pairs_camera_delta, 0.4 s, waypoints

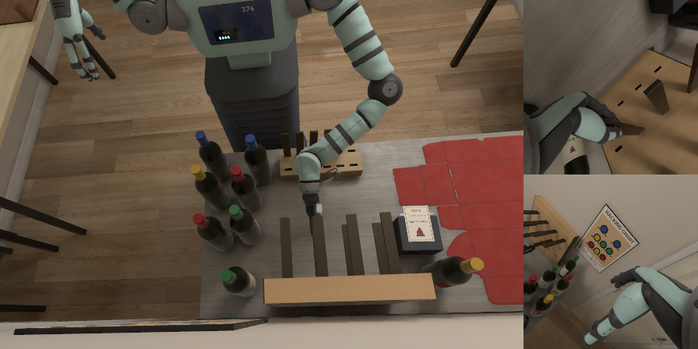R -318 -231 636, 12 39 91, 2 92 -39, 81, tips 13 -10 103, 18 89 104, 3 90 105. L 158 164 934, 2 80 -60, -6 -60 -80, 4, tips 12 -31 105, 18 -47 106, 4 -48 105. Base. Camera 1140, -12 -39 -91

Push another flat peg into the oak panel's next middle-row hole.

R: position x=+0 y=+0 z=+0 | L: position x=+1 y=+24 z=-10 rotation rx=+0.2 ry=+0.0 rz=+0.0 grip=-4 thumb thumb_x=+1 thumb_y=-8 thumb_z=-3 index index_x=+0 index_y=+6 index_z=-2 middle middle_x=+0 middle_y=+2 middle_z=-1 | base forward=+0 left=+0 turn_left=+0.0
